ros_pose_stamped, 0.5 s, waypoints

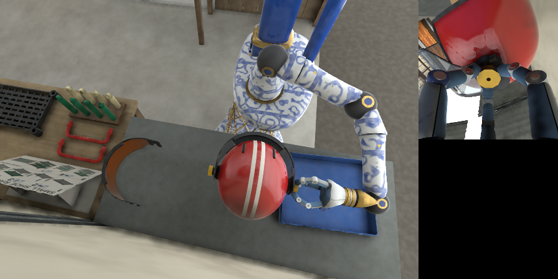R 476 144 205, -1 -100 0, 57 0 82, 30, tips 0 -22 145, 20 12 145, -20 11 145. Base. Camera 664 -81 1012, -35 -11 -93, -20 98 -4
pose: {position: {x: 0.4757, y: 0.1440, z: 0.2046}, orientation: {x: 0.675, y: 0.211, z: -0.215, w: 0.673}}
gripper: {position: 0.0295}
thumb: {thumb_x: 0.0000, thumb_y: -0.0217, thumb_z: 0.1449}
index: {index_x: 0.0199, index_y: 0.0123, index_z: 0.1454}
middle: {middle_x: -0.0203, middle_y: 0.0113, middle_z: 0.1454}
base: {forward: 0.0000, left: 0.0000, turn_left: 0.000}

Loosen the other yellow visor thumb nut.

pose: {position: {x: 0.4750, y: 0.1447, z: 0.2039}, orientation: {x: 0.515, y: 0.488, z: -0.489, w: 0.508}}
gripper: {position: 0.0124}
thumb: {thumb_x: 0.0000, thumb_y: 0.0053, thumb_z: 0.1299}
index: {index_x: -0.0141, index_y: -0.0087, index_z: 0.1204}
middle: {middle_x: 0.0147, middle_y: -0.0087, middle_z: 0.1194}
base: {forward: 0.0002, left: -0.0001, turn_left: 0.000}
